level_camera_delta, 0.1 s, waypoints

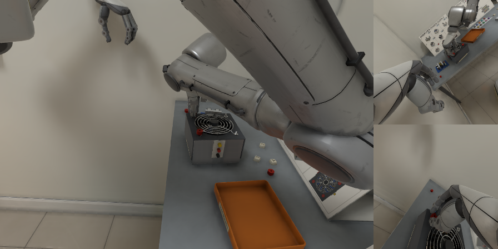R 42 329 652, 2 100 4, 4 -4 100, 10, tips 16 36 134, 25 61 134, 6 63 134, -11 43 66. L -223 167 836, 0 100 0, -100 0 10, 49, tips 13 -18 134, 25 -84 135, 6 -84 135, -11 -84 131. Base. Camera 438, 3 50 86, 100 -7 0

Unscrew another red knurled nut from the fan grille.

R502500501501469501490t501508498i500498499m500497499r500500498 L500500501500498500501t500500500i500500500m500500500r500500500 B501500500
